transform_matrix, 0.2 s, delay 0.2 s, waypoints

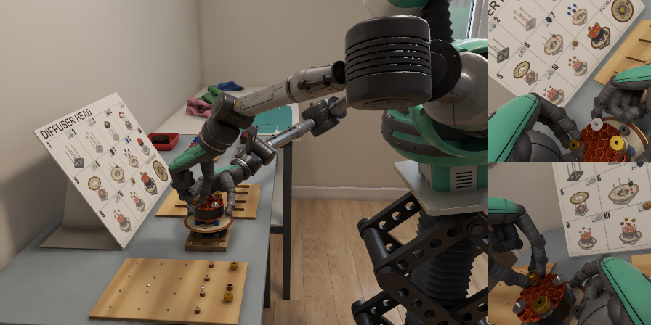R 526 92 879, 2 86 -50, 100 -2 2, 47, tips 16 5 124, 15 89 126, 6 44 74, -10 40 66, -21 39 59. L 545 136 930, -1 1 -100, -94 35 1, 8, tips 16 -35 123, 23 -59 125, 6 -57 124, -10 -42 56, -22 -41 51. Base. Camera 375 927 1296, 8 -94 -34, -100 -8 -2
right matrix: -0.005 1.000 0.022 0.526 0.503 -0.017 0.864 0.092 0.864 0.016 -0.503 0.879; gripper: 0.047; thumb: 0.016 0.005 0.124; index: 0.015 0.089 0.126; middle: 0.006 0.044 0.074; ring: -0.010 0.040 0.066; little: -0.021 0.039 0.059
left matrix: -0.350 -0.937 -0.011 0.545 -0.937 0.350 0.009 0.136 -0.004 0.013 -1.000 0.930; gripper: 0.008; thumb: 0.016 -0.035 0.123; index: 0.023 -0.059 0.125; middle: 0.006 -0.057 0.124; ring: -0.010 -0.042 0.056; little: -0.022 -0.041 0.051
base: 0.000 0.000 0.000

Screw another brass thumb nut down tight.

right matrix: -0.001 1.000 0.009 0.526 0.510 -0.007 0.860 0.091 0.860 0.005 -0.510 0.874; thumb: 0.014 0.005 0.124; index: 0.013 0.088 0.125; little: -0.021 0.039 0.058
left matrix: -0.836 -0.549 -0.006 0.548 -0.549 0.836 0.003 0.136 0.003 0.006 -1.000 0.930; gripper: 0.000; thumb: 0.016 -0.045 0.120; index: 0.023 -0.054 0.123; middle: 0.006 -0.055 0.123; ring: -0.010 -0.041 0.057; little: -0.021 -0.041 0.051
base: 0.000 -0.001 -0.001
